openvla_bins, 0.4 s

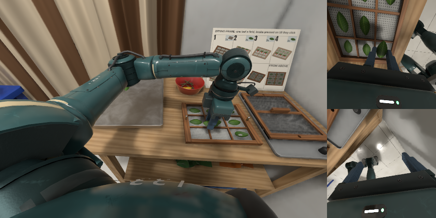R 511 157 232, 0 72 69, 85 37 -38, 110. L 164 46 435, -2 72 69, -15 68 -72, 28. Base. Head 32 44. Camera 404, 0 -72 -70

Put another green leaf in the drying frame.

128 128 128 128 128 128 255 160 144 131 129 114 114 56 128 128 128 128 128
